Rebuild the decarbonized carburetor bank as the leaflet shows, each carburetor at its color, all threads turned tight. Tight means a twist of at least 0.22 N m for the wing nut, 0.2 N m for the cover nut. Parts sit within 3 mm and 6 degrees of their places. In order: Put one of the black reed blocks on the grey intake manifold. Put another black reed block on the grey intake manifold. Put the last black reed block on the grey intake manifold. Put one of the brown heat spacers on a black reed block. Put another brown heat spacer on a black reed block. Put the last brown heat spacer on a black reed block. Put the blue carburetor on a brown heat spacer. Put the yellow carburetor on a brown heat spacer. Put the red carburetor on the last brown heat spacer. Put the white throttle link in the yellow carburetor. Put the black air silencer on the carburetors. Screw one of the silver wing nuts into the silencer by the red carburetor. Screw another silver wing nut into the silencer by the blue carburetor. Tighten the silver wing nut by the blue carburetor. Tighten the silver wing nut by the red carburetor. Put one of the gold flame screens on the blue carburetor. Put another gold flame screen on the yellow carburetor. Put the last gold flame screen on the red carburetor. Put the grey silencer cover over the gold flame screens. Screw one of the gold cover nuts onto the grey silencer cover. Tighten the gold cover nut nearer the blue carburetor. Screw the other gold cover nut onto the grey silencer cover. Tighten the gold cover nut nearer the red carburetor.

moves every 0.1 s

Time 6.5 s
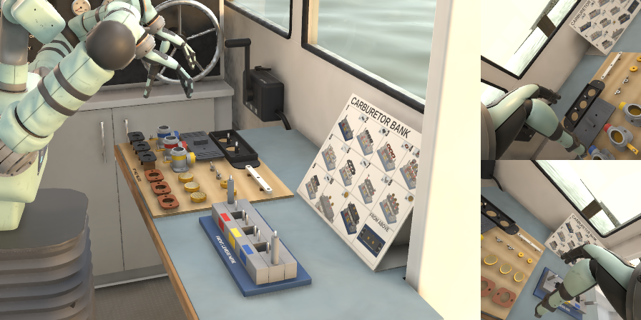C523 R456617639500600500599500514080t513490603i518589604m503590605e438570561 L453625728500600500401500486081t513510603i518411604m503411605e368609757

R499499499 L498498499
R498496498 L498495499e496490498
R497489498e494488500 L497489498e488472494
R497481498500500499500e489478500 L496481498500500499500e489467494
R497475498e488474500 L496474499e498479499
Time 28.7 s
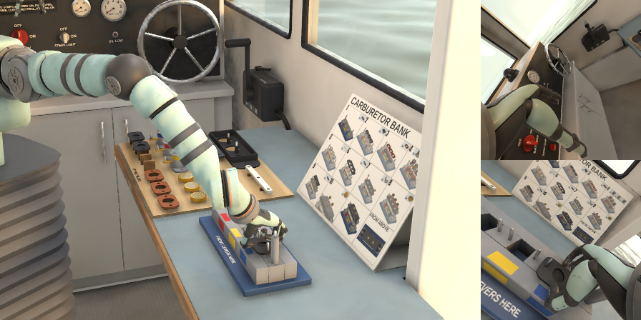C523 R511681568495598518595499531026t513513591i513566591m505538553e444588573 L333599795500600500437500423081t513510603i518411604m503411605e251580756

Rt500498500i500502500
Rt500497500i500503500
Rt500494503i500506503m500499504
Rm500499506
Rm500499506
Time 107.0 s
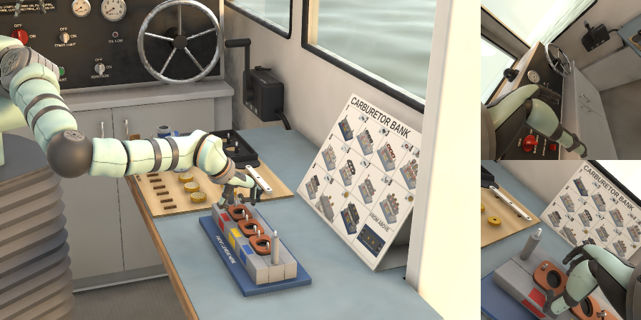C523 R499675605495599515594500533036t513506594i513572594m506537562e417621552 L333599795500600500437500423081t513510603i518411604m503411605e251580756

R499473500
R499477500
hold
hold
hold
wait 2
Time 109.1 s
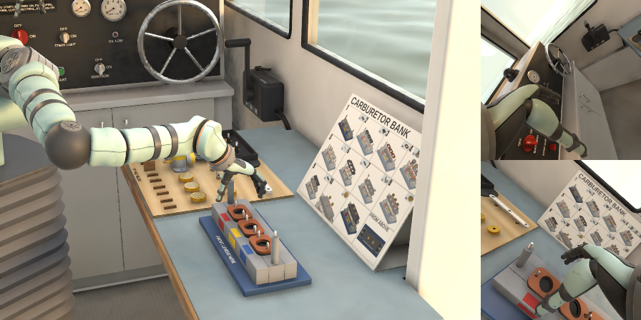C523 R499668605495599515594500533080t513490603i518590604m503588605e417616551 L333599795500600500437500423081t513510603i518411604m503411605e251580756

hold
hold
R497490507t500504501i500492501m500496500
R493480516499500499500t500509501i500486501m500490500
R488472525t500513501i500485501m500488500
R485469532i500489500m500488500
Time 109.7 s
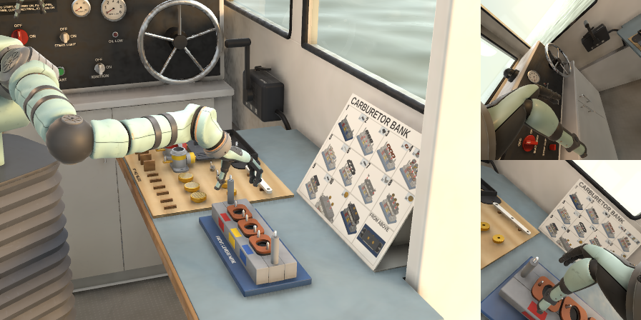C523 R496661611496599514595499533070t512496604i517577605m503581605e419612551 L333599795500600500437500423081t513510603i518411604m503411605e251580756

R482479540499500500500t500508500m500490500
R480492546498500500500t500505499m500495500
R479499549t500503498m500496500
R479502549499500500500t500498500i500498500m500497500
R478503549t500503500i500495500m500496500
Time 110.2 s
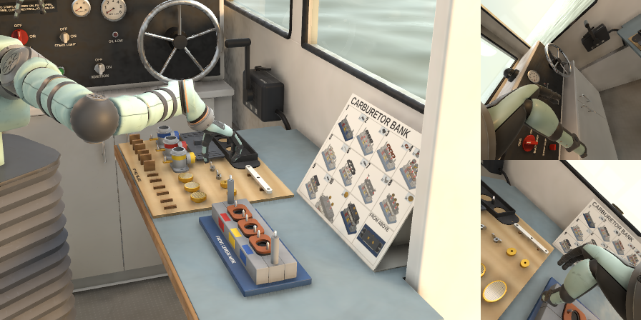C523 R486657637497599511595500532052t513506605i517570605m503571605e431603559 L333599795500600500437500423081t513510603i518411604m503411605e251580756

R478503548500500500500t500501500i500499500m500499500
R480502543499500500500t500506500i500498500e532474537
R484501536t500502500i500503500m500502500e525491531
R485501535500501500500m500501500e521526526 Le500500500
R481502542500501500500e521552531
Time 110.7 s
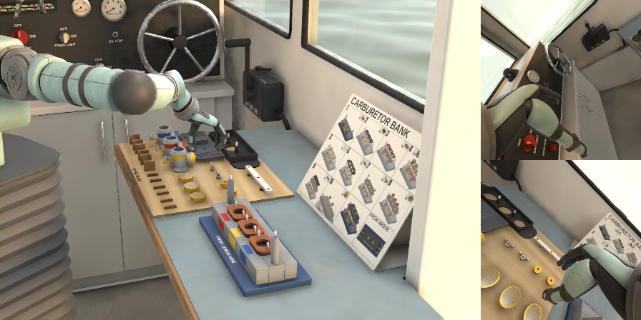C523 R476659660498600508595500531049t513509605i517570605m503570605e447600575 L333599796500600500437500423081t513510603i518411604m503411605e251580756

R479502548499499500500
R479503550499499500500
R478502550499500499500
R478501549499500499500
R478501549
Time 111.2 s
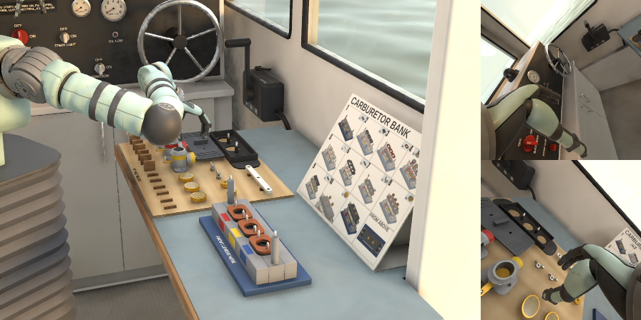C523 R465661687498600506595500531049t513509605i517570605m503570605e456624603 L333599795500600500437500423081t513510603i518411604m503411605e251580756

R478502548499499500500
R478503547499500499500
R479504547499500499500
R479505547
R479505547499500500500
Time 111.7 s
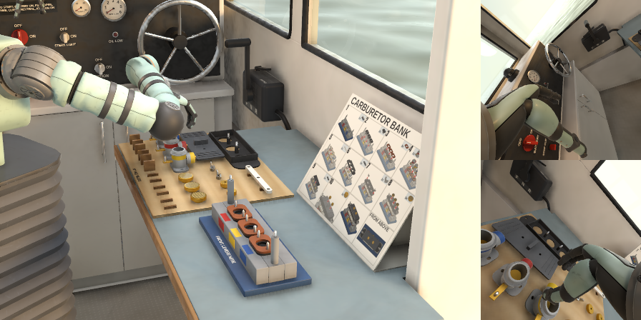C523 R454664715499600503595500532049t513509605i517570605m503570605e454633635 L333599795500600500437500423081t513510603i518411604m503411605e251580756

R479505547
R480506546500500499500
R481506542500500499500
R484505536500500500500
R488505529500500500500
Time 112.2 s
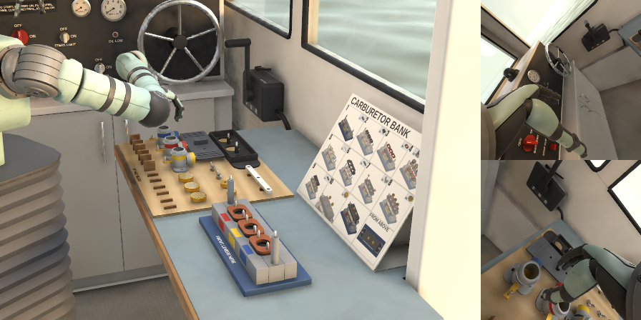C523 R443668740500600500595500532049t513509605i517570605m503570605e443634661 L333599796500600500437500423081t513510603i518411604m503411605e251580756

R492507519
R496507510
R499503503
hold
hold
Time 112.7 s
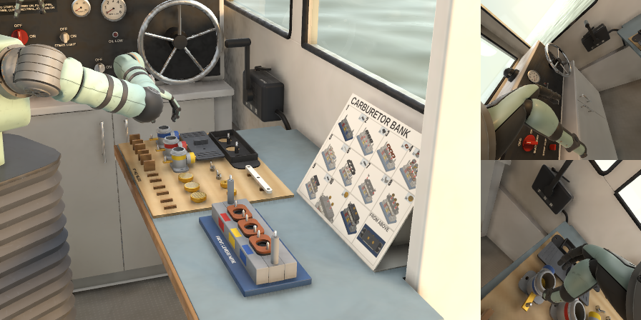C523 R441671746500600500595500532049t513509605i517570605m503570605e439633666 L333599795500600500437500423081t513510603i518411604m503411605e251580756

hold
hold
hold
hold
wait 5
R500506498
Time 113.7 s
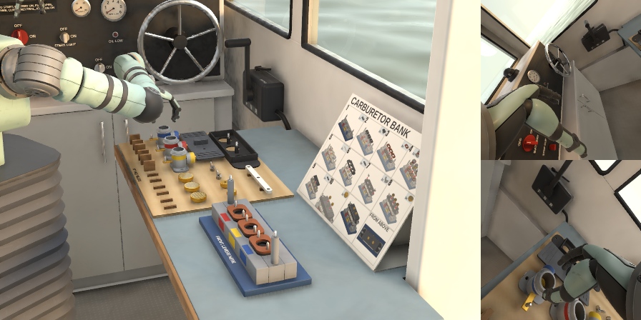C523 R441671746500600500595500532049t513509605i517570605m503570605e439633666 L333599796500600500437500423081t513510603i518411604m503411605e251580756

R500513498
R500514498
R500511498
R500506498
hold
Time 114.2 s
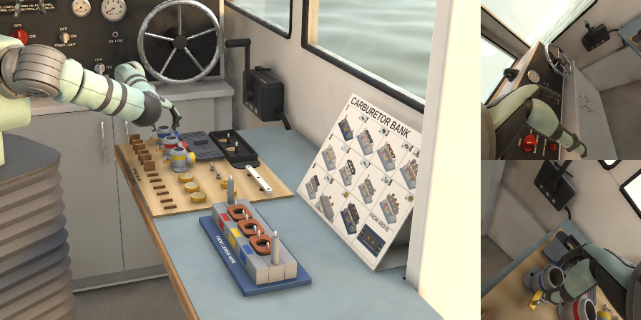C523 R441677746500600500595500532049t513509605i517570605m503570605e438636665 L333599796500600500437500423081t513510603i518411604m503411605e251580756

hold
R500498499
Rt500502500i500497500m500497500
Rt500504500i500495500m500495500
Ri500495500m500495500
Rt500504500i500495500m500495500
Rt500504500i500495500m500495500
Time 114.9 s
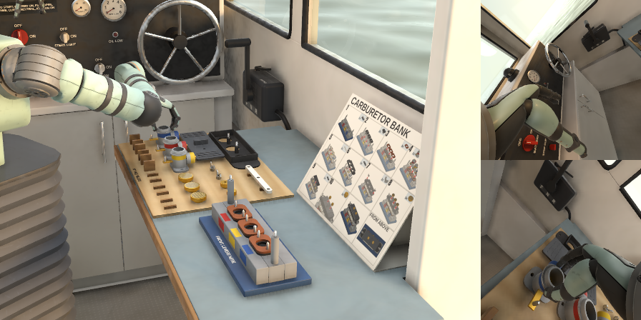C523 R441677746500600500595500532039t513513605i517564605m503564605e438636665 L333599796500600500437500423081t513510603i518411604m503411605e251580756

Rt500504500i500495500m500495500
Rt500504500i500495500m500495500
Rt500502500i500499500m500499500
Rt500506499i500498500m500499499
Rt500511498i500496499m500498499
Rt501512498i500494499m500497499
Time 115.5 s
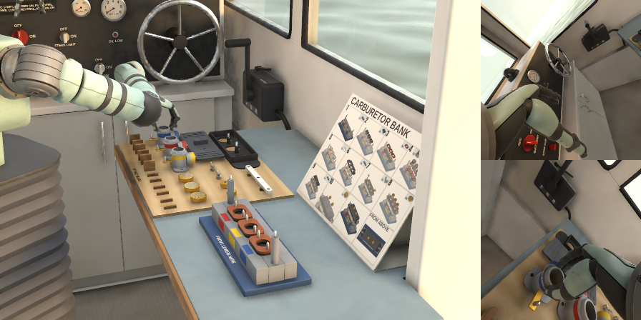C523 R441677746500600500595500532034t513515605i518562605m503563605e438636665 L333599796500600500437500423081t513510603i518411604m503411605e251580756

Rt500507499i500496499
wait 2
R500489497
R501478495
R504467488t501508499i500495499m500496499e511489496
R508460480t500506499i500496500m500497500
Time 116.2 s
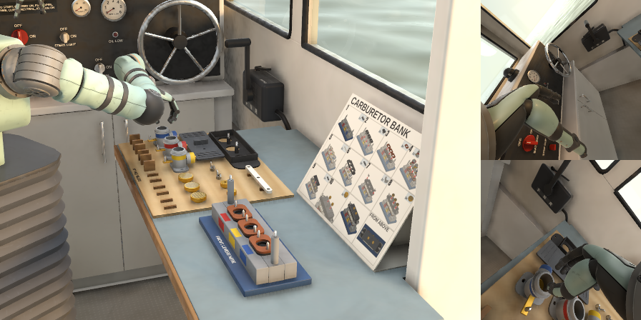C523 R441669744500600500595500532025t513521604i518558604m503559605e440633664 L333599796500600500437500423081t513510603i518411604m503411605e251580756

R512460472t500506499i500495500m500496500
R514466464t499501501i500499501m500497501
R513479466t500500502i500498501m500496501
R508492481t500501501i500497500m500496500
R502498494t500504500i500495500m500495500
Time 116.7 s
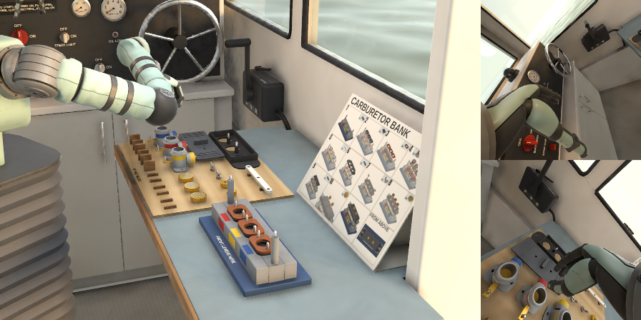C523 R447655729500600501595500532016t513524605i518553605m503554605e449631653 L333599795500600500437500423081t513510603i518411604m503411605e251580756

Rt500506500i500495500m500494500
R499499499500500500500i500496500m500495500
Rt500505500i500495500m500494500
R500498498t500505500i500495500m500494500
R500499499t500498500i500501500m500503500
